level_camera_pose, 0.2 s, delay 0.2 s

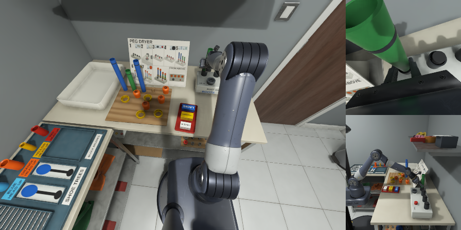R 231 505 744, 8 70 71, 99 0 -11, 31. Base. Head 0 56. Camera 643, 0 83 56, 100 0 0
R558626436508570571599500489031 B500500500 E500500

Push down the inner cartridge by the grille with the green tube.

R558624436507571570599500489000
